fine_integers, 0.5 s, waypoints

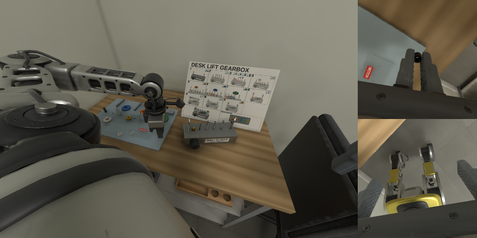R 300 -100 324, 0 0 -100, 0 -100 0, 110. L 268 335 95, 0 0 -100, -67 -74 0, 11. Base. Head 45 43. Camera 98 59 469, 52 52 -68, 71 -71 0
29954,-9960,32374,-31403,14,-4,11000,26803,33457,9493,29304,-11276,41,1091,0,0,0,7864,7491

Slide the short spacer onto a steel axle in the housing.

29971,-9960,32372,-31400,12,-1,11000,33464,29888,15090,29304,-11276,19,0,1,-1,-2,7840,7495
